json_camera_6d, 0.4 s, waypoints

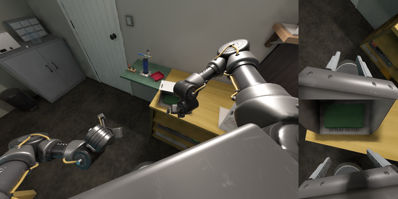R 185 90 670, 1 32 95, 100 3 -2, 110. L -193 185 561, -7 23 97, 99 -14 11, 50. Base. Camera 1477, 0 -63 -78
{"right": {"position": [0.185, 0.090, 0.670], "rotation": [0.030, -0.946, 0.322, 0.999, 0.025, -0.020], "gripper": 0.110}, "left": {"position": [-0.193, 0.185, 0.561], "rotation": [-0.156, -0.965, 0.212, 0.985, -0.136, 0.106], "gripper": 0.050}, "base": [0.000, 0.000, 0.000]}

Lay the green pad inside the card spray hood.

{"done": true}
